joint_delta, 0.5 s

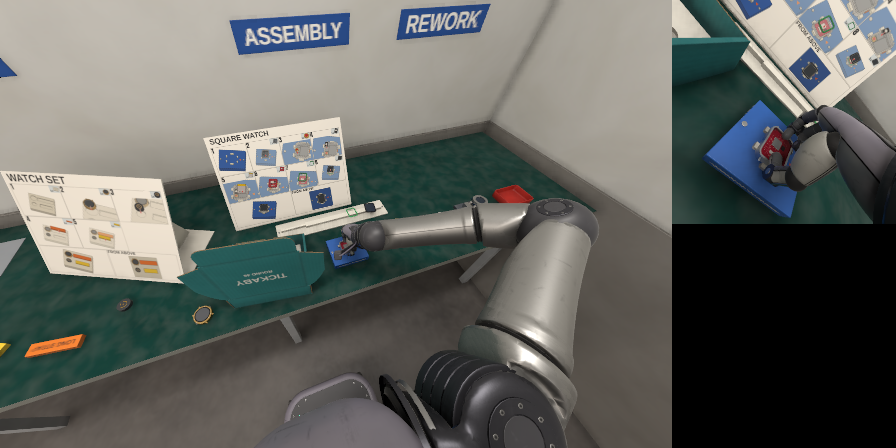R joints 110 63 44 121 -141 -45 87, 476 -182 29, 1 8 -100, 100 -3 0, 13, tips 14 22 91, 15 57 92, 6 37 59, -8 34 52. Torso joints 798. Base. Head -19 51. Camera 123 -27 615, 60 -20 -78, -32 -95 0

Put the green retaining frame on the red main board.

R524500497497532494469501t500501500i500500500m500500504r500500503 B500500500
